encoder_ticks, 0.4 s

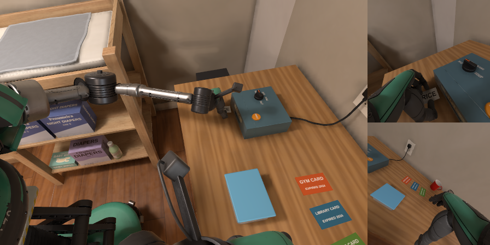R joints 96 40 -57 105 58 -98 52, 582 -133 253, 0 0 -100, 100 0 0, 96, tips 15 -12 123, 21 106 124, 4 106 125, -13 107 122, -28 104 102. L joints 68 40 -54 80 18 -91 121, 684 345 25, 41 -3 -91, -9 -100 0, 16, tips 17 -22 107, 18 -63 108, 6 -44 66, -10 -41 59, -22 -41 53. Torso joints 154. Camera 510 -149 625, 2 61 -79, 99 -15 -9
3137,2504,1403,3239,2707,932,2641,96,15,-12,123,21,106,124,4,106,125,-13,107,122,-28,104,102,2819,2500,1436,2954,2251,1015,3419,16,17,-22,107,18,-63,108,6,-44,66,-10,-41,59,-22,-41,53,154

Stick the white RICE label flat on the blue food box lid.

3138,2504,1403,3238,2707,932,2641,96,15,-12,123,21,106,124,4,106,125,-13,107,122,-28,104,102,2811,2576,1437,3143,2327,1076,3276,1,16,-23,106,19,-58,106,6,-44,68,-11,-42,59,-21,-40,53,153
